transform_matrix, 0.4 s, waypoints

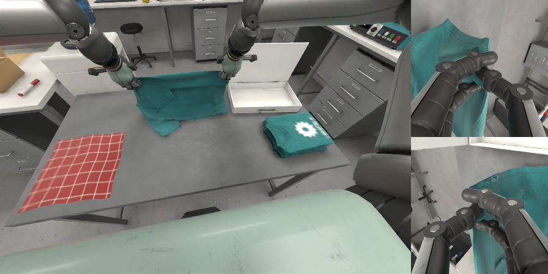R 704 -205 967, 57 0 -82, -82 0 -57, 0, tips 0 -4 142, 23 -11 140, 0 11 148, -23 -2 143. L 703 201 971, 57 0 -82, 82 0 57, 0, tips 0 4 144, 23 12 140, 0 -14 149, -23 0 144. Base. Head -10 55. Camera 126 -13 1318, 56 -10 -82, -17 -98 0
right matrix: 0.001 -0.820 0.573 0.704 -1.000 -0.004 -0.003 -0.205 0.005 -0.573 -0.820 0.967; gripper: 0.000; thumb: 0.000 -0.004 0.142; index: 0.023 -0.011 0.140; middle: 0.000 0.011 0.148; ring: -0.023 -0.002 0.143
left matrix: 0.002 0.818 0.575 0.703 1.000 -0.001 -0.002 0.201 -0.001 0.575 -0.818 0.971; gripper: 0.000; thumb: 0.000 0.004 0.144; index: 0.023 0.012 0.140; middle: 0.000 -0.014 0.149; ring: -0.023 0.000 0.144
base: 0.000 0.000 0.000
head: -0.174 0.961

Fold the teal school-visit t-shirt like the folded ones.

right matrix: 0.000 -0.823 0.568 0.687 -1.000 -0.001 -0.001 -0.205 0.002 -0.568 -0.823 0.956; thumb: 0.000 0.014 0.131; index: 0.023 -0.012 0.139; middle: 0.000 -0.008 0.140; ring: -0.023 -0.008 0.140
left matrix: 0.000 0.820 0.572 0.685 1.000 0.001 -0.002 0.201 -0.002 0.572 -0.820 0.960; thumb: 0.000 -0.018 0.130; middle: 0.000 0.007 0.140; ring: -0.023 0.008 0.140
